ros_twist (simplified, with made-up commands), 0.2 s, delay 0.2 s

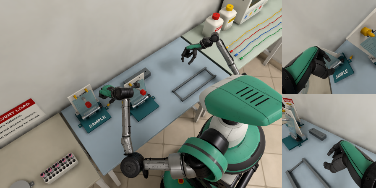R 472 -325 135, -11 57 -82, 98 19 0, 14, tips 15 26 124, 15 68 125, 6 43 75, -10 40 67, -21 39 60. L 628 218 196, 17 26 -95, -98 17 -13, 15, tips 15 -25 125, 15 -67 125, 6 -43 75, -10 -40 66, -21 -39 60. Base. Camera 79 531 1201, 36 -38 -85, -76 -65 -3

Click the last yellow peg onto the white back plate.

right_twist: {linear: {x: 0.000, y: 0.000, z: 0.000}, angular: {x: 0.00, y: 0.00, z: 0.00}}
right_gripper: {position: 0.015}
right_thumb: {thumb_x: 0.000, thumb_y: 0.000, thumb_z: 0.000}
right_index: {index_x: 0.000, index_y: 0.000, index_z: 0.000}
right_middle: {middle_x: 0.000, middle_y: 0.000, middle_z: 0.000}
right_ring: {ring_x: 0.000, ring_y: 0.000, ring_z: 0.000}
right_little: {little_x: 0.000, little_y: 0.000, little_z: 0.000}
left_twist: {linear: {x: 0.053, y: -0.022, z: -0.071}, angular: {x: -0.31, y: 0.34, z: 0.54}}
left_gripper: {position: 0.015}
left_thumb: {thumb_x: 0.000, thumb_y: 0.000, thumb_z: 0.000}
left_index: {index_x: 0.000, index_y: 0.000, index_z: 0.000}
left_middle: {middle_x: 0.000, middle_y: 0.000, middle_z: 0.000}
left_ring: {ring_x: 0.000, ring_y: 0.000, ring_z: 0.000}
left_little: {little_x: 0.000, little_y: 0.000, little_z: 0.000}
cmd_vel: {linear: {x: 0.000, y: 0.000}, angular: {z: 0.00}}
